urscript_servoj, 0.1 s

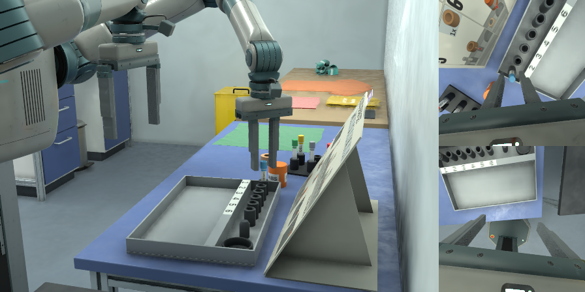R joints 104 13 -78 113 -72 98 -77, 441 25 229, 0 0 -100, 0 -100 0, 128. L joints -52 141 35 104 114 -58 5, 597 318 87, 0 0 -100, -63 -78 -1, 36. Torso joints 611. Base. Camera 1104 -783 472, -48 84 -27, 87 49 -1
servoj([1.8148, 0.2318, -1.3701, 1.9805, -1.2490, 1.7063, -1.3466]) # right
rq_move(0) # right
servoj([-0.9094, 2.4604, 0.6035, 1.8185, 1.9949, -1.0049, 0.0830]) # left
rq_move(183) # left
set_torso([0.611])
set_base([0.000, 0.000, 0.0000])

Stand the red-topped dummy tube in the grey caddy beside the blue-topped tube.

servoj([-0.8990, 2.4604, 0.6073, 1.8179, 2.0034, -1.0155, 0.0799]) # left
